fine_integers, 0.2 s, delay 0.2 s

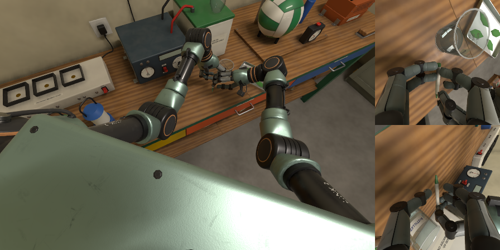R 600 43 74, -3 78 -63, -25 60 75, 22, tips 0 -20 145, 12 19 146, -12 19 146. L 646 71 64, 22 -31 -92, 11 -93 34, 2, tips 0 12 129, 12 -8 130, -12 -8 130. Camera 112 19 660, 39 13 -91, 32 -95 0
59988,4333,7395,-3702,27348,13078,2180,0,-1977,14515,1151,1913,14611,-1152,1913,14611,64577,7087,6371,27854,2040,2923,214,0,1158,12935,1151,-767,13043,-1152,-765,13045

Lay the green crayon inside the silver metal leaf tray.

59961,5456,6297,-3684,27362,13064,2236,0,-2041,14476,1152,1949,14621,-1151,1949,14621,64573,7099,6381,27851,2037,2921,0,0,770,12717,1151,-468,12901,-1151,-466,12902
